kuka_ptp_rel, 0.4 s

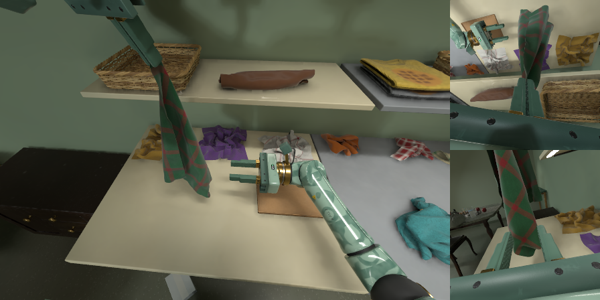R joints 27 16 -28 89 128 -75 -55, 451 13 1000, 0 100 -3, 100 0 -1, 40. L joints 129 46 -81 111 145 -112 83, 423 156 1312, 36 -20 -91, 41 91 -3, 2. Torso joints 371. Base. Head 6 46. Camera 135 8 1409, 69 7 -72, 10 -99 0

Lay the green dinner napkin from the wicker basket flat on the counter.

R: PTP_REL {A1 1.53, A2 -0.64, A3 -0.42, A4 -2.23, A5 1.27, A6 -1.48, A7 -0.31}
L: GRIP(0.0)
